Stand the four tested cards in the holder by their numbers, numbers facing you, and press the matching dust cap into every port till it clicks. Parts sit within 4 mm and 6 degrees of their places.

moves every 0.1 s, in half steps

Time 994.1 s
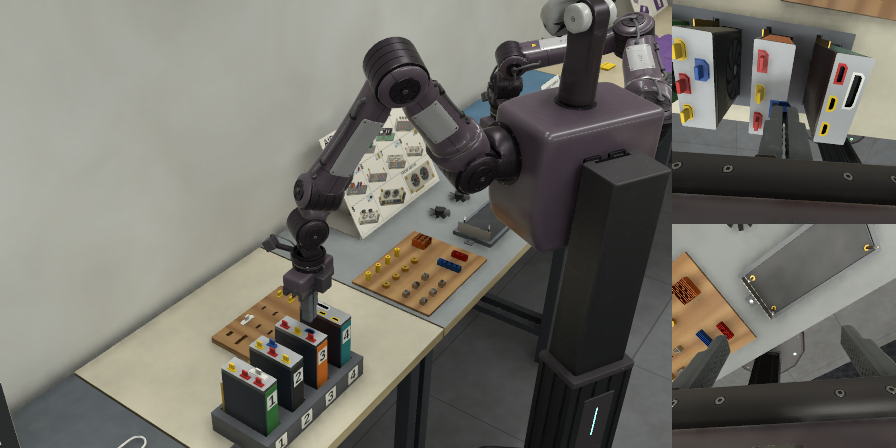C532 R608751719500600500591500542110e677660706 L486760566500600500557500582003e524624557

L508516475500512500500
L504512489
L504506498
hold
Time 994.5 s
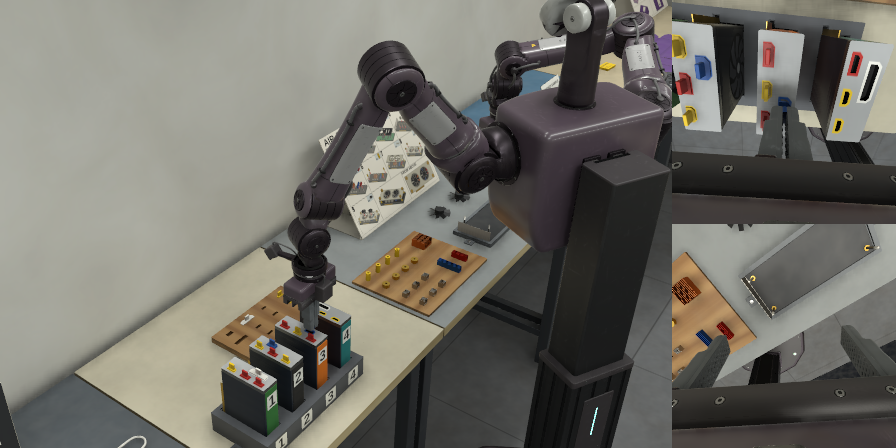C532 R607751719500600500591500542110e677660706 L487763564500600501560500580003e523625557

hold
hold
L502502497
L502506497
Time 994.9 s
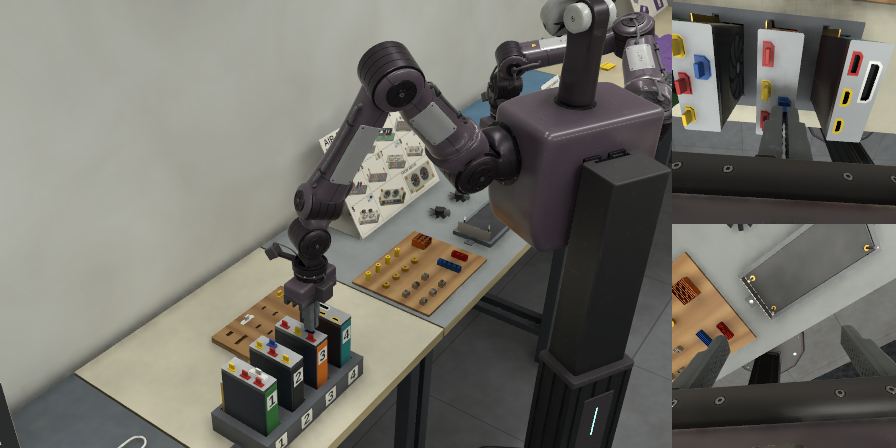C532 R608751719500600500591500542110e677660706 L487763564500600500560500580003e522625557

L503510499
L503512499
L503516499
L503518499
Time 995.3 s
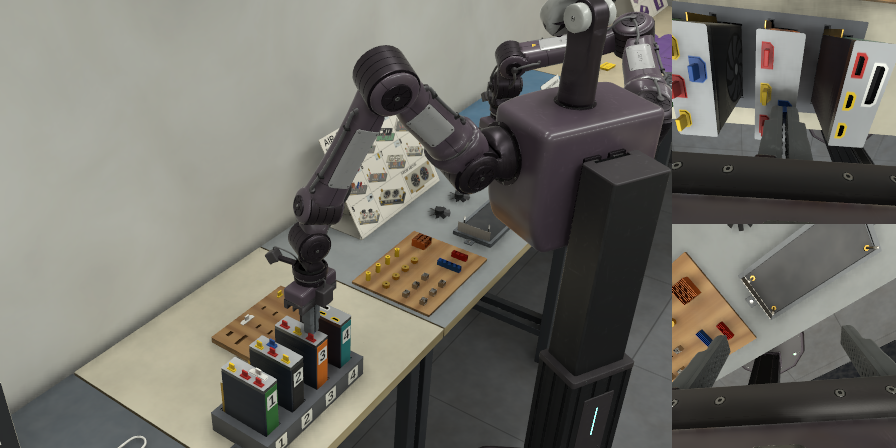C532 R608751719500600500591500542110e677660706 L487765564500600500560500580003e520627556

L503518499
hold
hold
hold
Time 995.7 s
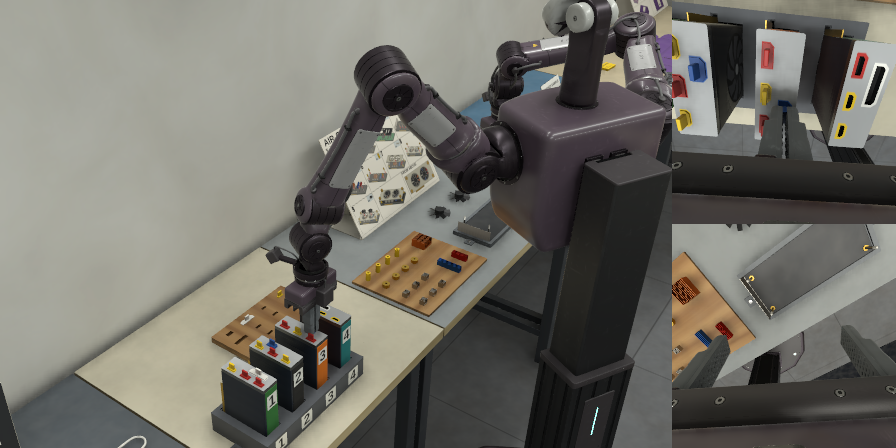C532 R608751720500600500591500542110e677660706 L487765564499600500560500580003e520627556

L503508499
L503500499499502497510
L503498499499502497507
L503498499500500500500
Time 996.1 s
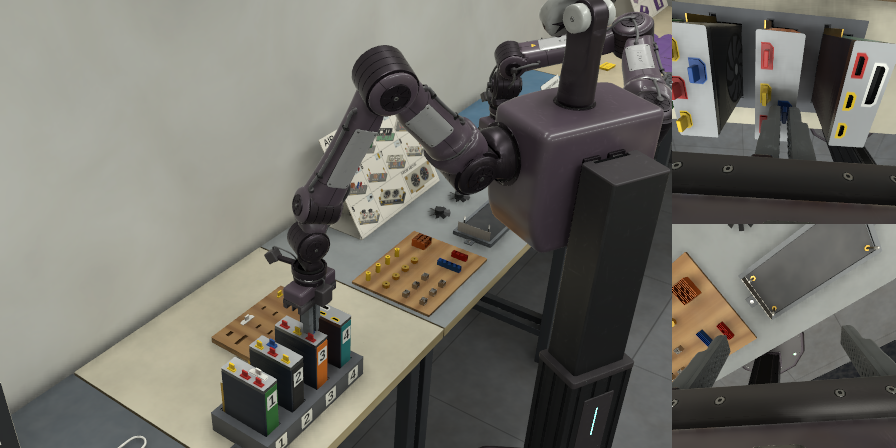C532 R607751719500600500591500542110e677660706 L487765564501600500561500580012e520627557

hold
L504496498
L504484498
L501472505500498500500
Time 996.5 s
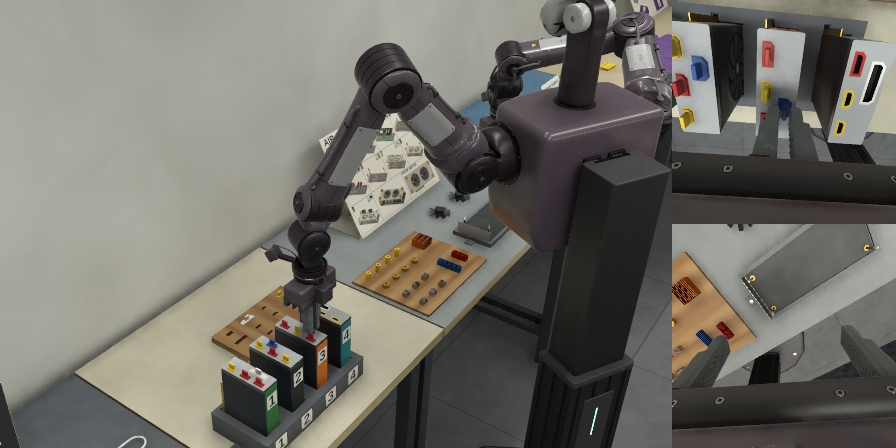C532 R608751719500600500591500542110e677660706 L487763564500600500560500580010e521626557

L496466537500486500500
L490470571500472500500
L484486593500456500500
L483504606500444500500
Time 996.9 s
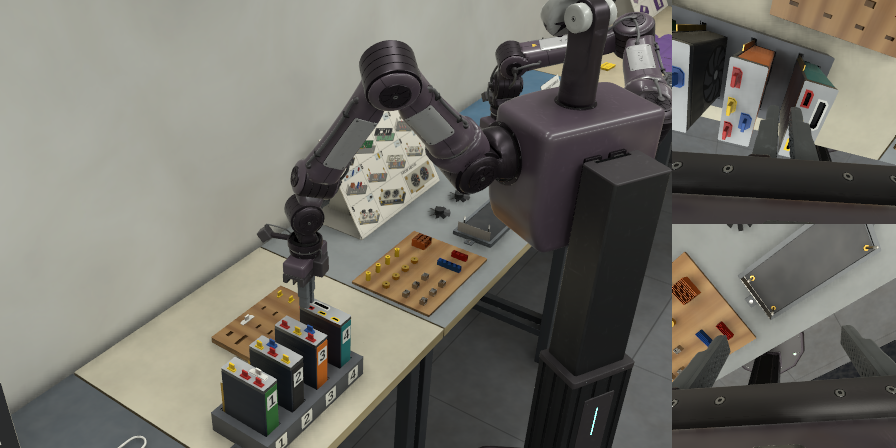C532 R608751720500600500591500542110e677660706 L484759581500600500538500593010e522625557

L482522608500440500500
L482536604500440500500
L483546597499440502500
L484550596501440503500
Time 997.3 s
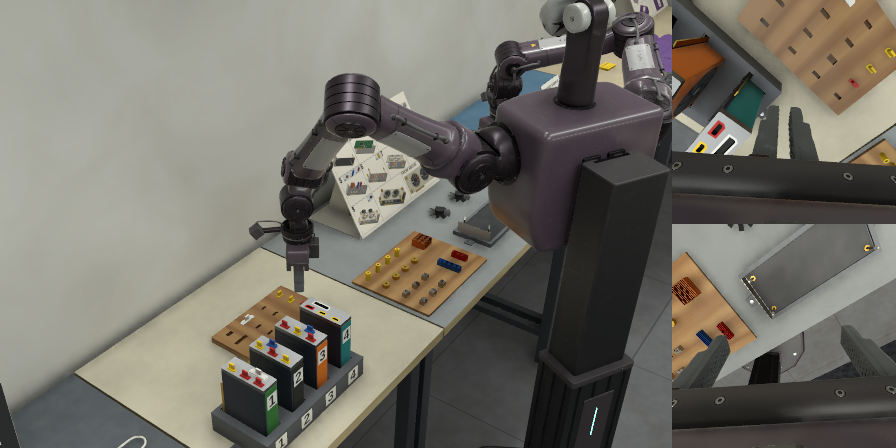C532 R607751719500600500591500542110e677660706 L479768604500600499493501600010e507640559

L485556594502440501500
L488560589500442500500
L491548565499454502500
L495534544501468503500
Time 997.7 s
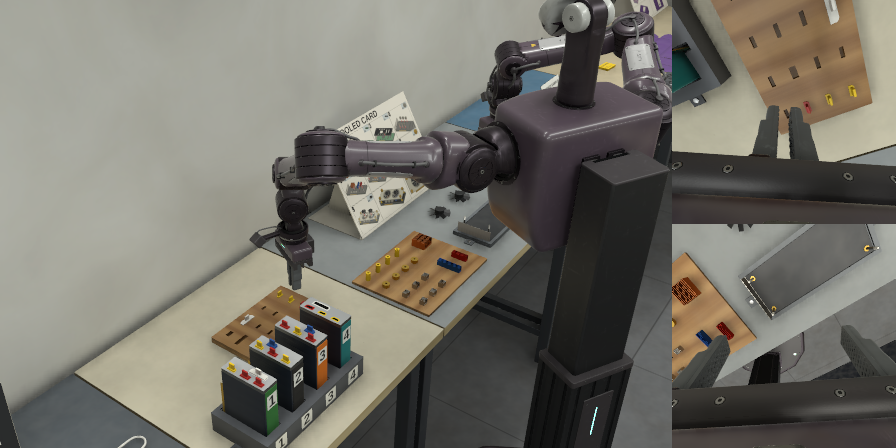C532 R607751720500600500591500542110e677660705 L476779621500600499456501590010e494666562

L495526535501474503500
L496526530502476501500
L496530530500474500500
L496544545500462500500e514636534
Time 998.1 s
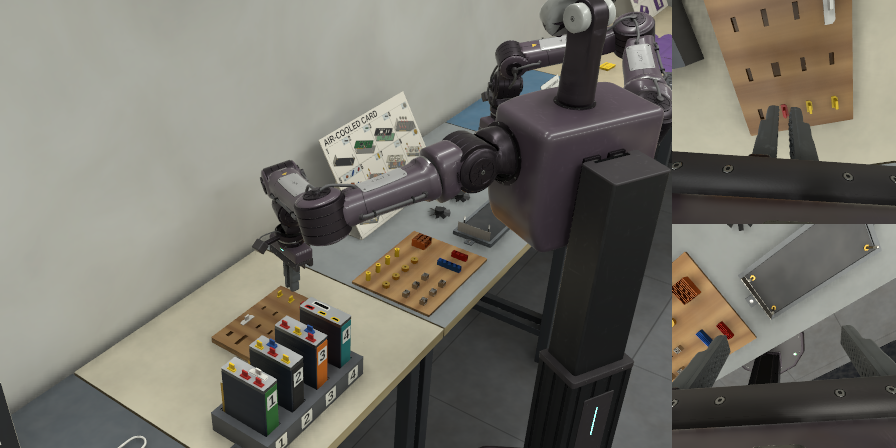C532 R608751719500600500591500542110e677660705 L474786629500600500437500578010e494695560

L498556557500456500500e507594558
L497550552499464502500e504558556
L497538536501476503500e501534540
L500526516502488501500e500514523
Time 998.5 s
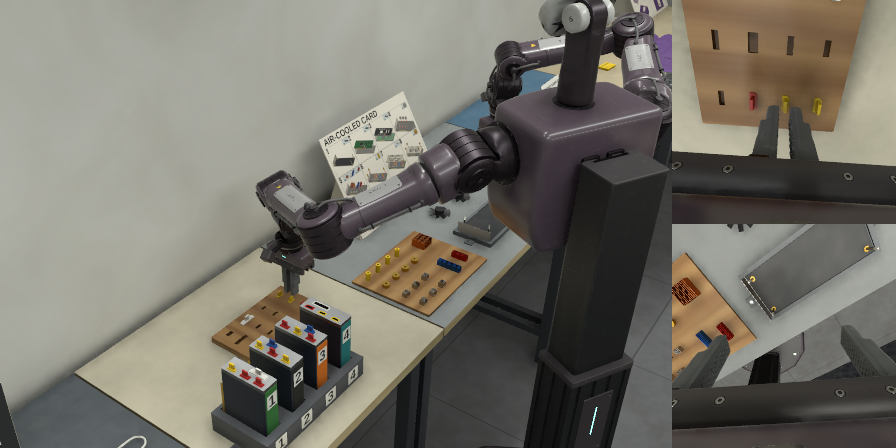C532 R608751720500600500591500542110e677660705 L473797639500600500420500560010e495709570

L501514503e499504513
hold
hold
L503498499
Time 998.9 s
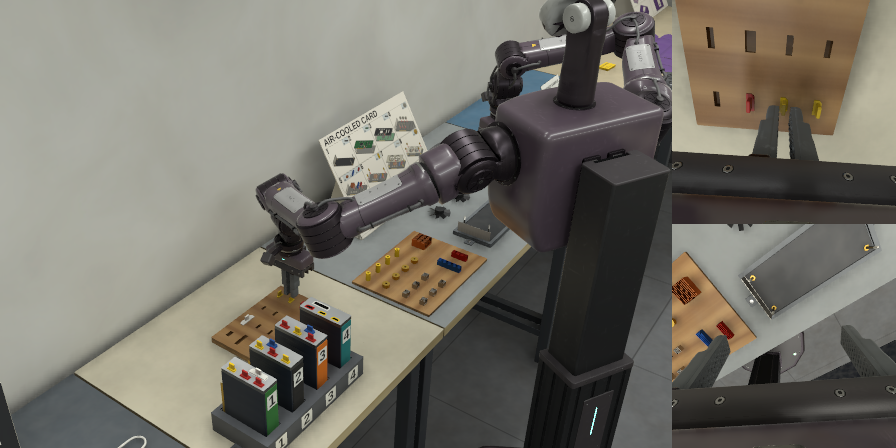C532 R608751719500600500591500542110e677660705 L473799639500600500420500560010e495709572

hold
hold
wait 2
L504496498
hold
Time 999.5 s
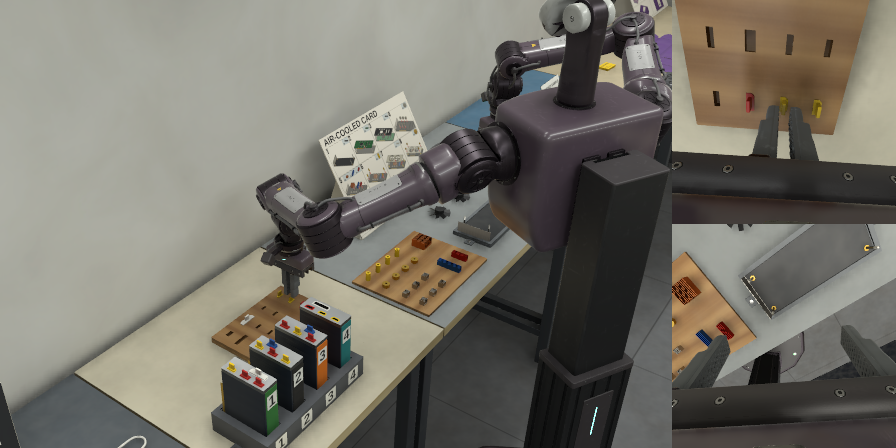C532 R608751719500600500591500542110e677660705 L473798639500600500420500560010e495709571

hold
L504500498
L504510498
L504520498
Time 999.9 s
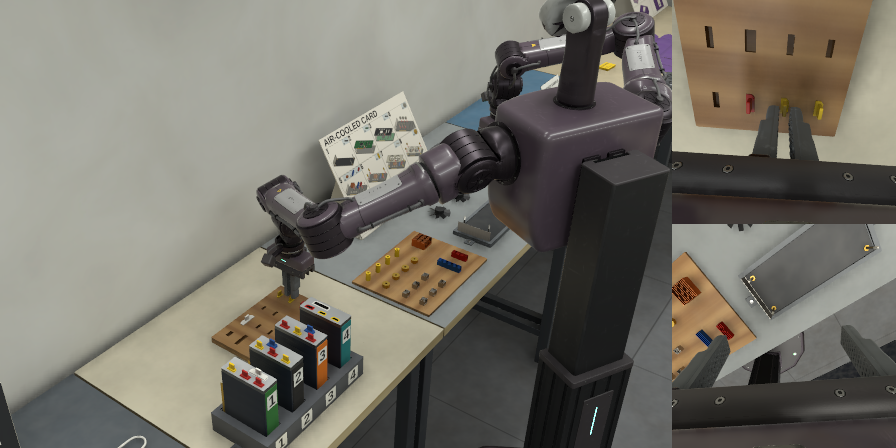C532 R608751719500600500591500542110e677660705 L473800639500600500420500560010e495709571

L501518498
L503510499499500502490
L503502499
hold
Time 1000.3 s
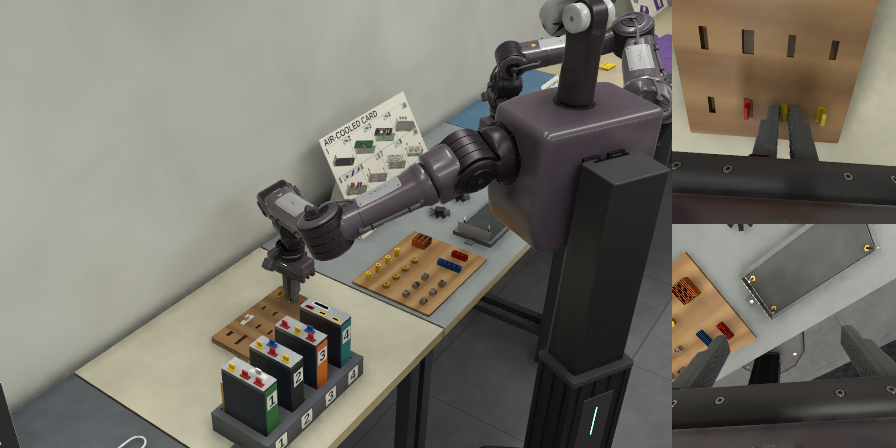C532 R607751719500600500591500542110e677660705 L473803639500600500420500560007e496711572

hold
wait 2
L503496499
L503484499
L503468495500502500500e492480498
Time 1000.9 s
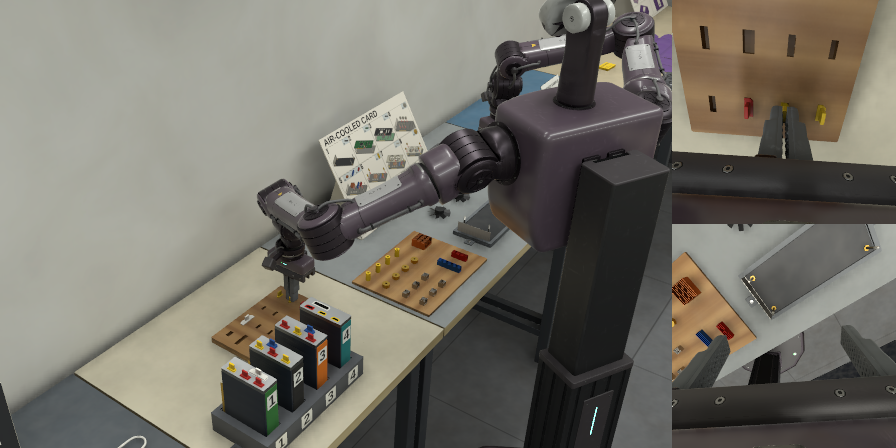C532 R607751719500600500591500542110e677660705 L473801639500600500420500560003e495710572

L511450478500514500500e486452480
L519436458501528498500
L524426440501544498500
L528420430500556500500
